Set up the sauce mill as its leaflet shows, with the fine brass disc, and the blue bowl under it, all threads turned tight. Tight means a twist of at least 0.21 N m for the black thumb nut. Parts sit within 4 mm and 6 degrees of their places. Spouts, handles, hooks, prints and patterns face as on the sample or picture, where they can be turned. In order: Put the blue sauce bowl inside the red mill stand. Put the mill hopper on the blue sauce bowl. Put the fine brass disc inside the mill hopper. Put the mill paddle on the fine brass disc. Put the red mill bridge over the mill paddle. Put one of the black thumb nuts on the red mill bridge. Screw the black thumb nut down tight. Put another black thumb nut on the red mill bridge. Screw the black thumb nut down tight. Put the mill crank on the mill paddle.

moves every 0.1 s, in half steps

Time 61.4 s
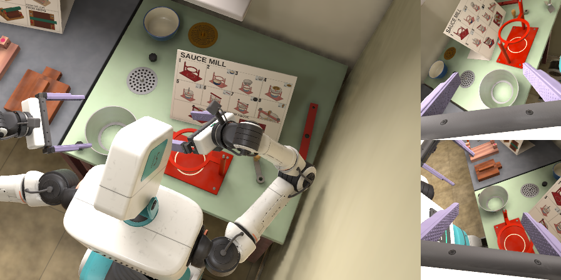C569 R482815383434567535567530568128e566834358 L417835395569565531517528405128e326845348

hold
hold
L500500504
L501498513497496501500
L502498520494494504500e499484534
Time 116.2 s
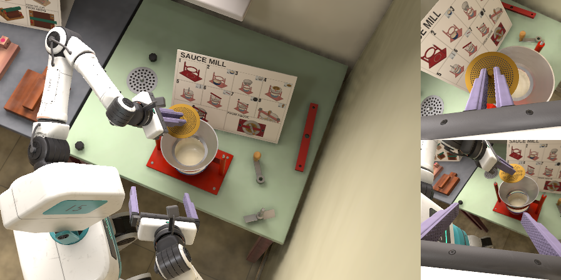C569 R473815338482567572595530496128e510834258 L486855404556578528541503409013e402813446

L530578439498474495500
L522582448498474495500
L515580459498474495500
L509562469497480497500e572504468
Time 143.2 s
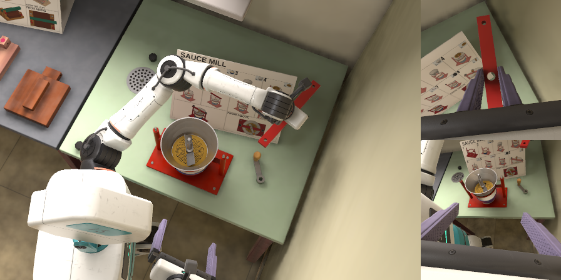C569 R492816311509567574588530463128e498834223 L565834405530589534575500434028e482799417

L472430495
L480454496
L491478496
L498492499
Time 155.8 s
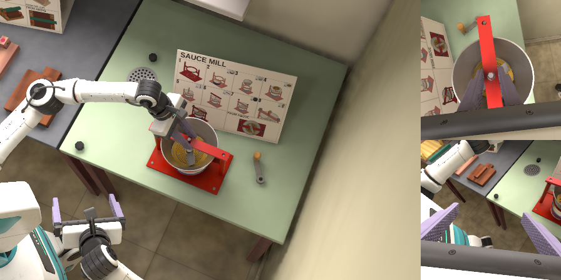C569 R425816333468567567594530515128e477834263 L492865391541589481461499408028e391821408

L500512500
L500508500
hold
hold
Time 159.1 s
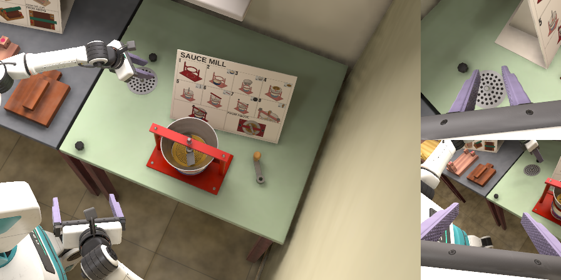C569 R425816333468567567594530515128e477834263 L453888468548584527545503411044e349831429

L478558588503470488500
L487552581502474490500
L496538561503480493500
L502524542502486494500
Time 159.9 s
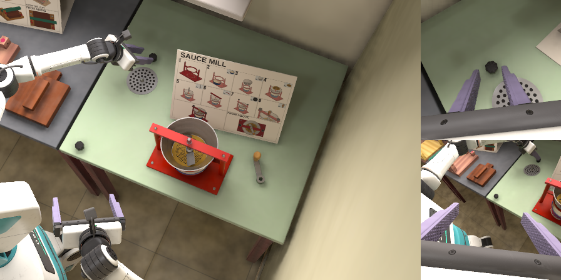C569 R425816333468567567594530515128e477834263 L450900488548579539563500422044e351837428

hold
hold
L501502498
hold
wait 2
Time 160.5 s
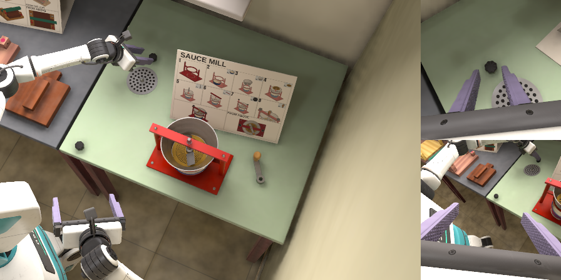C569 R425816333468567567594530515128e477834263 L450900488548579539563500422044e351837428

L508514506
L517530511
L520536515
L519532517
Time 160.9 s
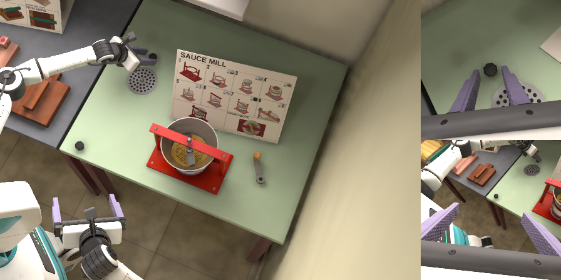C569 R425816334468567567594530515128e477834263 L453906490548579539563500422044e356840427

L516526513
L511522509502498501500
L507512505
hold
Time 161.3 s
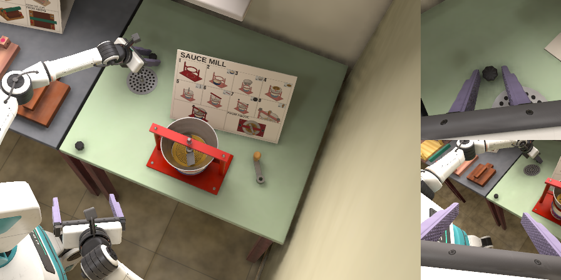C569 R425816333468567567594530515128e477834263 L456910492547579539564500423044e361843426

hold
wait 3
L499498502
hold
L499498502
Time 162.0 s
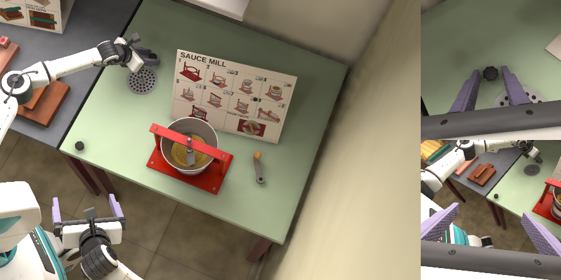C569 R425816333468567567594530515128e477834263 L456910492547579540564501423044e361843426

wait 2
L500500500500500500460
L500500500500500500460
L500500500500500500460
hold
L500500500500500500464
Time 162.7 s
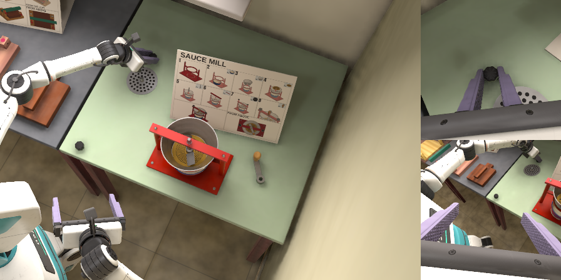C569 R425816333468567567594530515128e477834263 L456910492547579540564501423028e361843426

hold
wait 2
L501478498
L500456494
L502444475
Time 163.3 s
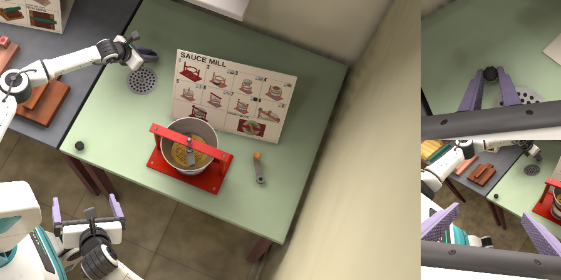C569 R425816334468567567594530515128e477834263 L456905492547579540564501423027e360841426

L504446454
L504444434500498500500
L505440417e467462506
L505436411498498499500e477458503
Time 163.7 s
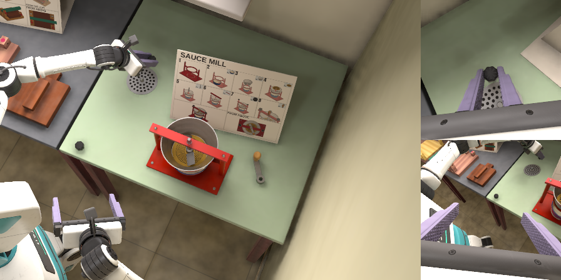C569 R425816334468567567594530515128e477834263 L456893478547578540564501424027e353833428

L508436410497496501500e489466500
L506440409e496474498
L507440407500498500500e499472497
L507440407500498500500
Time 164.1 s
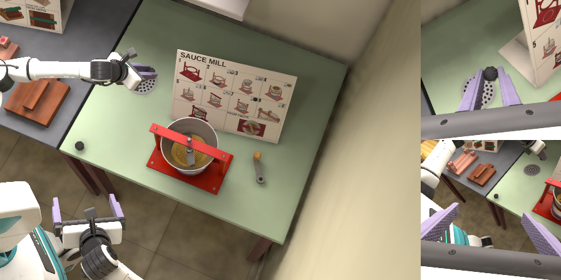C569 R425816334468567567594530515128e477834263 L457879458546578541566500425027e351827428

L508442408
L508444408499498502500
L507444405
L508446404500498500500
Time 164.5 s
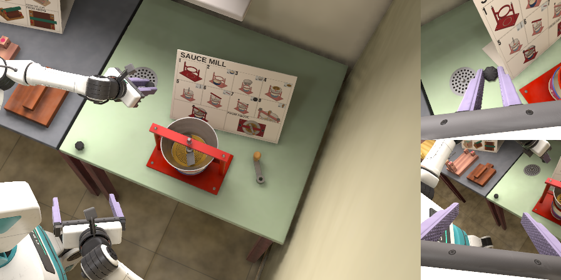C569 R425816334468567567594530515128e477834263 L459866438545578542567501426027e355821426

L508450404498496499500
L507452401e542460479
L507460401499498502500e546458474
L507476401499498502500e548466473
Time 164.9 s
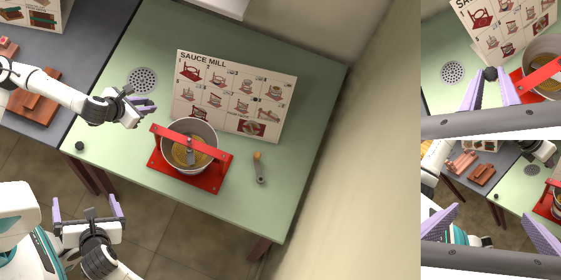C569 R425816334468567567594530515128e477834263 L460856417545579543569500428027e364813422

L507494407
L505512431500498500500
L503524456
L502520479
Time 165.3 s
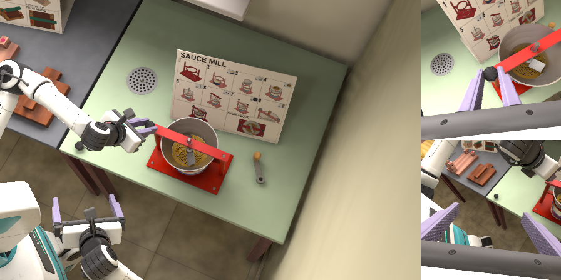C569 R425816333468567567594530515128e477834262 L461858401544579544570501429027e372810417

hold
hold
hold
L508506508
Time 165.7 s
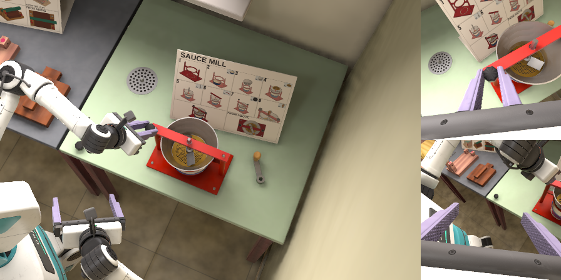C569 R425816333468567567594530515128e477834262 L461859401544579543570500429027e373810417

L515510515
L517512516
L514512513498500499500
L508510508
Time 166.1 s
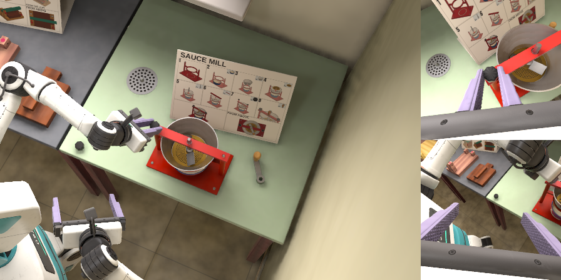C569 R425816333468567567594530515128e477834262 L465861404544579543570500429027e374812417

L503508503
L500506500
hold
hold
L499504502500508500500
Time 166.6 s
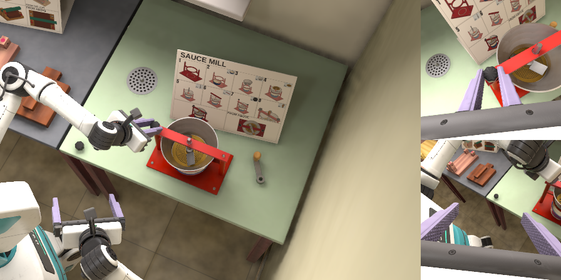C569 R425816333468567567594530515128e477834262 L465862404544579543570500429027e374813418

L502504501500516500500
L502504501500526500500
L502504501500532500500
L502504501500534500500
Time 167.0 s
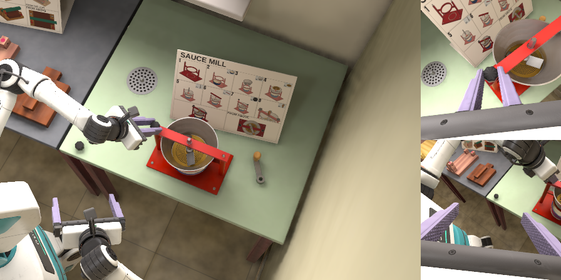C569 R425816333468567567594530515128e477834262 L465862403550579535556500417027e368815421

L502504501500534500500
L502504501500528500500
L500504500500520500500
L500504500500510500500
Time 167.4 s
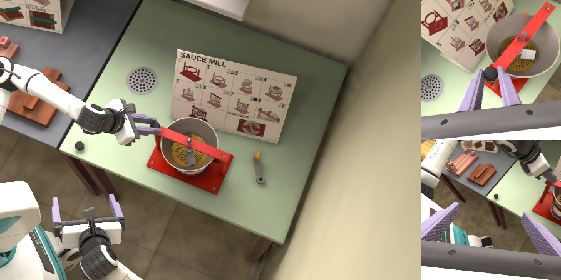C569 R425816333468567567594530515128e477834262 L465862403557579524538500408027e362817424

hold
hold
L501504503500500500517
hold
hold
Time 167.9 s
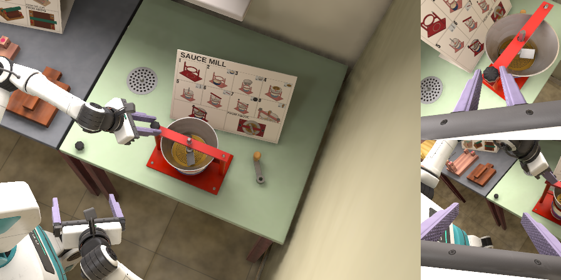C569 R425816333468567567594530515128e477834262 L465862404557579523537500407044e361818424

hold
hold
hold
L500500500498500504500
L500502500495500511500
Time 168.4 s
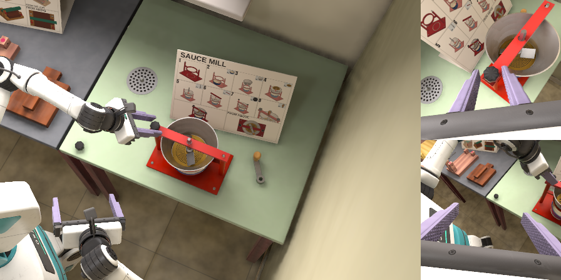C569 R425816334468567567594530515128e477834262 L465862404556580523537500407044e362818424

L501502498492500518500
L498504499488500528500
L498504499487500531500e545478476
L498502499487500531500
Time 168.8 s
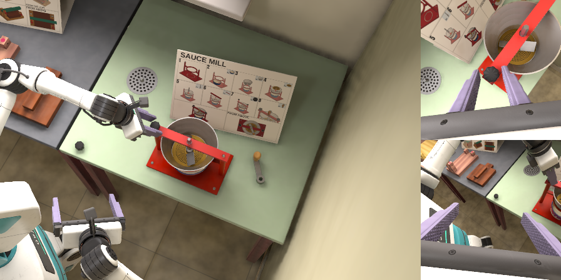C569 R425816334468567567594530515128e477834263 L465863404540590516537500407044e369815420

L498502499489500532500
L499502497488500534500
L499502497486500533500
L498500499487500531500
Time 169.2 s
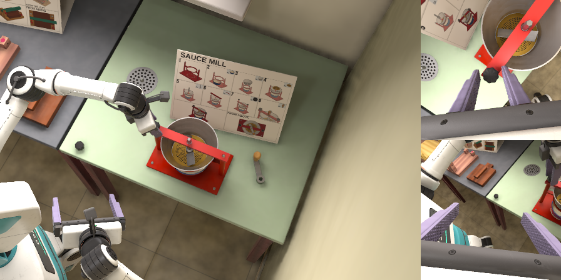C569 R425816333468567567594530515128e477834263 L464863403516599506537500407044e381813413

L497500501491500527500
L499500502493500521500
L500500500495500511500
L500500500498500504500
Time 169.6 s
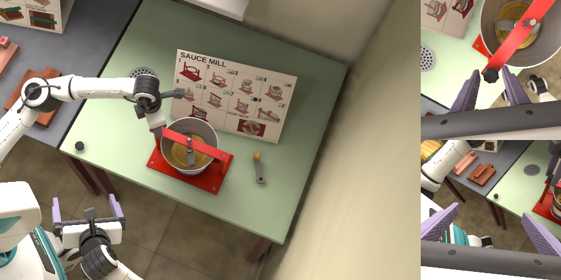C569 R425816333468567567594530515128e477834263 L464863403500600500536500407044e391813405

hold
hold
hold
L499500502500494500500
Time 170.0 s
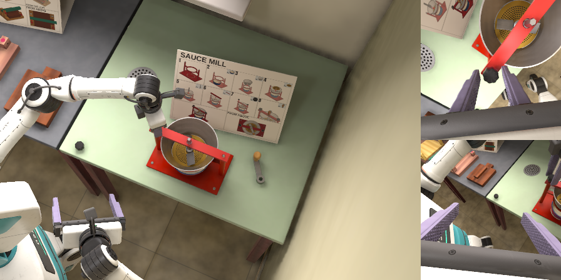C569 R425816333468567567594530515128e477834263 L464863403500600500537500407044e391813405

L500500500500482500500
L500500500500452500500
L500500500500422500500
L500500500500406500500
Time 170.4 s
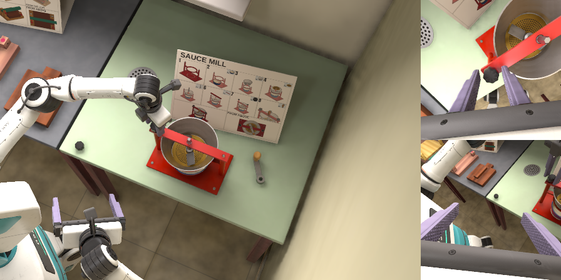C569 R425816333468567567594530515128e477834263 L464863403500600500572500431044e391812405

L500500500500404500500
L500500500500404500500
L500500500500404500500
L500500500500404500500
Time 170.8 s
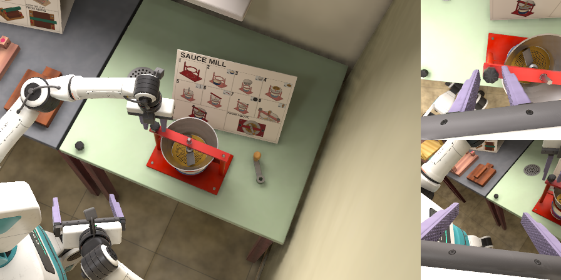C569 R425816333468567567594530515128e477834263 L464863403500600500600500496044e390811405

L500500500500404500500
L500500500500404500500
L500500500500404500500
L500500500500404500500
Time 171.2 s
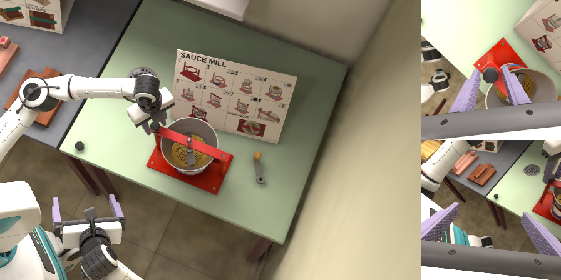C569 R425816333468567567594530515128e477834263 L464863403500600500578500563044e390810405

L500500500500408500500
L500500500500428500500
L500500500499452502500e500490494
L500500500499476502500
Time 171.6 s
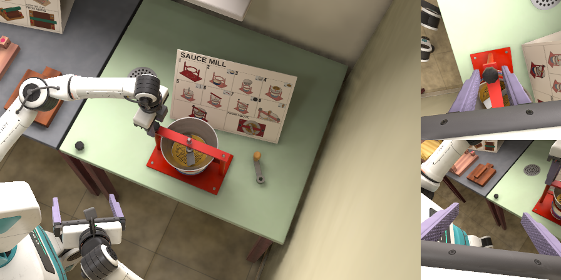C569 R425816334468567567594530515128e477834263 L464863403500600500540500591044e390809404

hold
hold
L500500500500506500480
L500500500500518500500
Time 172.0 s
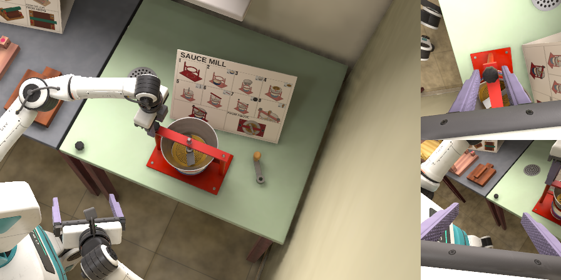C569 R425816334468567567594530515128e477834263 L464863403500600500542500591044e390809404

L500500500500552500500
L500500500500586500500
L500500500500602500500
L499500502498606499500
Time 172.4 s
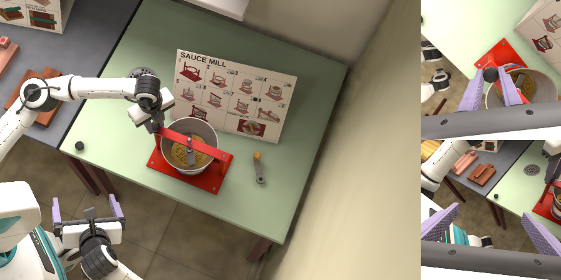C569 R425816333468567567594530515128e477834262 L464863403500600500588500548029e391810404

L499500502500606500500
L499500502500606500493
L499500502500606500504
L499500502500604500500
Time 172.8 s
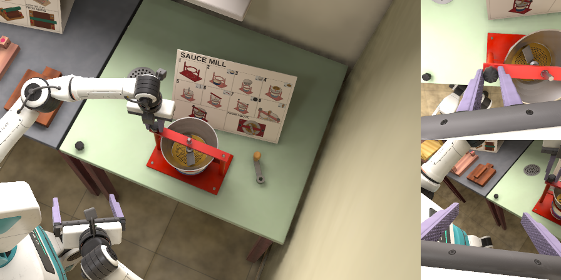C569 R425816333468567567594530515128e477834262 L464863403500600500596500471029e391811405

L499500502500604500500
L500500500500606500500
L502500501500606500500
L502500501500606500500
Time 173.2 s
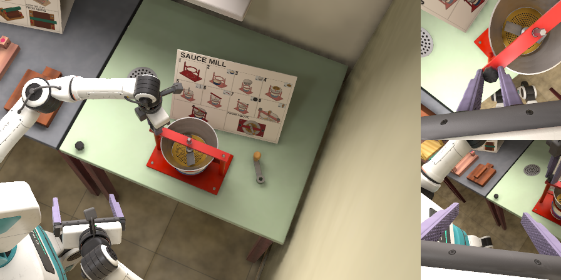C569 R425816333468567567594530515128e477834263 L464863403500600500547500412029e391813405

L500500500500606500500
L499500502500606500500
L500500500500606500500
L500500500500606500500
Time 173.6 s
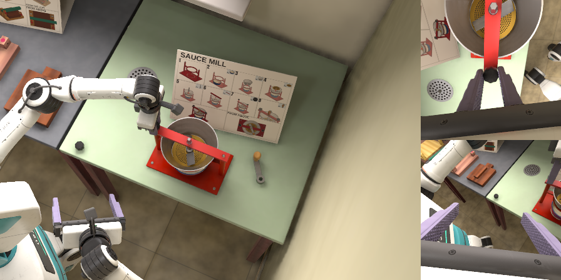C569 R425816333468567567594530515128e477834262 L464863403500600500470500405029e391814406

L500500500500606500500
L500500500500606500500
L500500500500606500500
L500500500499606502500
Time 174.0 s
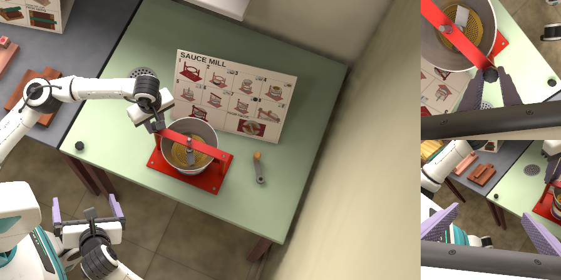C569 R425816334468567567594530515128e477834263 L464863403500600500411500455029e391815406

L500500500499606502500
L500500500500606500500
L500500500500606500500
L500500500500606500500
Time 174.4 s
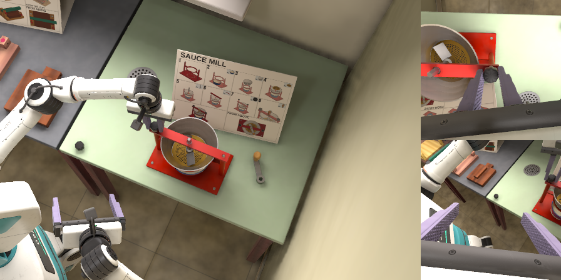C569 R425816333468567567594530515128e477834262 L464863403500600500405500532029e391816406

L500500500500606500500
L500500500500606500500
L500500500500604500500
L500500500500600500500
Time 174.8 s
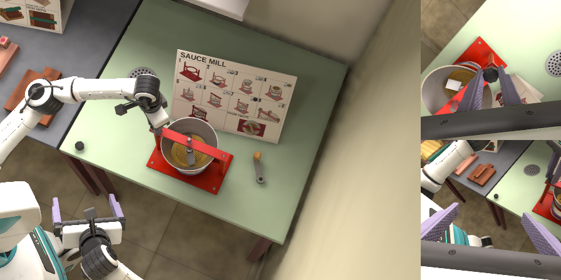C569 R425816333468567567594530515128e477834262 L464863403500600500455500589029e392816406

L500498500500578500500
L500496500500550500500
L500496500500524500500
L500496500500508500500
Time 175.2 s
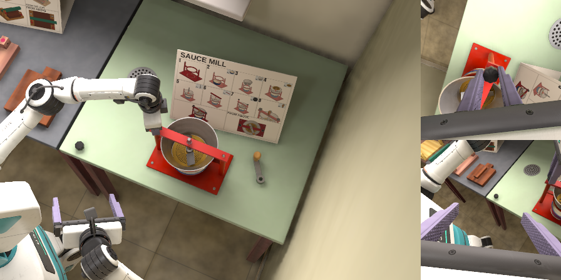C569 R425816334468567567594530515128e477834263 L464864403500600500486500599029e392817406

hold
hold
L499498502500494500513
L500500500500482500500
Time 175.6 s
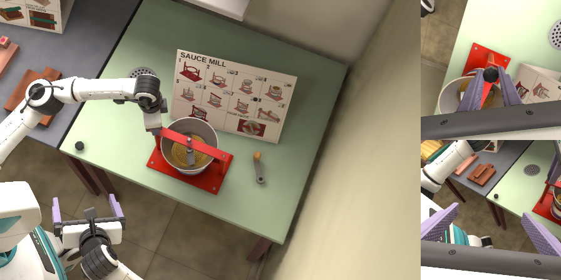C569 R425816333468567567594530515128e477834263 L464864403500600500483500599029e392817406

L500500500500448500500e498492499
L500500500500412500500
L500500500500394500500
L498502499500392500500
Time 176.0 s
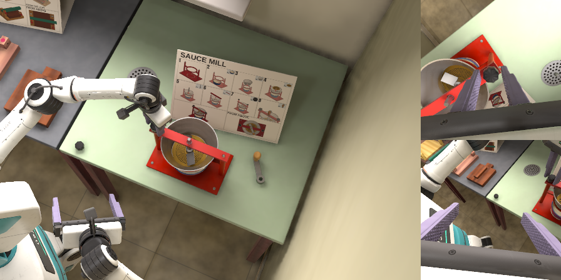C569 R425816333468567567594530515128e477834263 L464863403500600500427500568042e391816406

L500500500500392500500
L500500500500390500500
L500500500500390500500
L500500500500392500500
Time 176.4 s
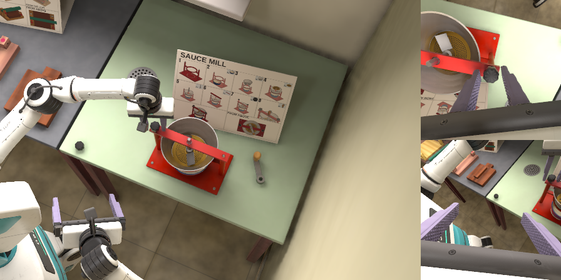C569 R425816333468567567594530515128e477834263 L464863403500600500400500494042e391815406

L500500500500392500500
L500500500500390500500
L500500500500390500500
L500500500500392500500
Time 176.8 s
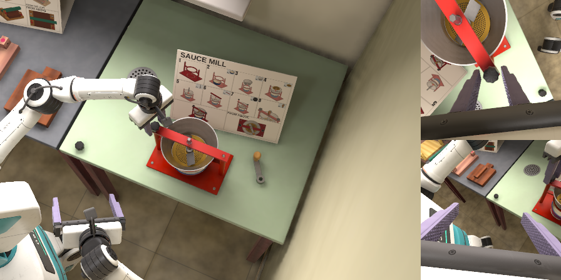C569 R425816333468567567594530515128e477834263 L464864403500600500436500423042e391814405

L500500500500392500500
L500500500500392500500e496490498
L500500500501392498500
L500500500501390498500
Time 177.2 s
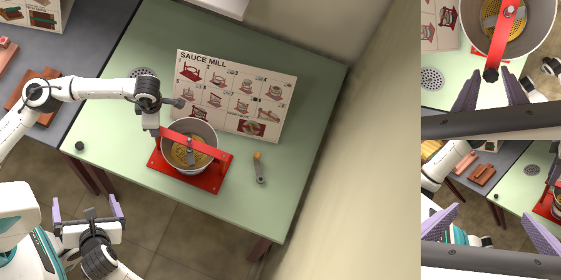C569 R425816333468567567594530515128e477834263 L464864403500600500512500401042e391813405

L500500500500390500500
L500500500500392500500
L500500500500392500500
L500500500500392500500
